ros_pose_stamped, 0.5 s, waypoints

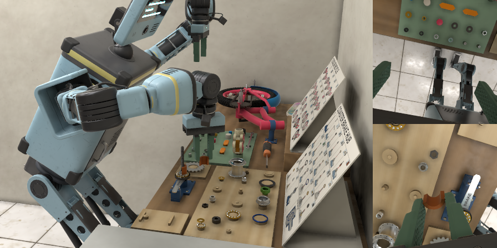R 473 -268 150, 0 0 -100, -87 -49 0, 27. L 354 213 354, 0 0 -100, 0 -100 0, 110. Base. Camera 715 -1389 627, -24 92 -32, 97 25 -1
right_pose: {position: {x: 0.4733, y: -0.2683, z: 0.1504}, orientation: {x: -0.864, y: 0.503, z: -0.001, w: 0.001}}
right_gripper: {position: 0.0269}
left_pose: {position: {x: 0.3539, y: 0.2131, z: 0.3538}, orientation: {x: -1.000, y: -0.001, z: 0.000, w: 0.000}}
left_gripper: {position: 0.1100}
base: {forward: 0.0000, left: 0.0000, turn_left: 0.000}

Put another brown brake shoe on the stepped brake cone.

right_pose: {position: {x: 0.3959, y: -0.2097, z: 0.1869}, orientation: {x: -0.992, y: 0.124, z: -0.001, w: 0.003}}
right_gripper: {position: 0.0000}
left_pose: {position: {x: 0.3540, y: 0.2131, z: 0.3539}, orientation: {x: -1.000, y: -0.002, z: -0.001, w: 0.000}}
base: {forward: 0.0000, left: -0.0008, turn_left: 0.001}
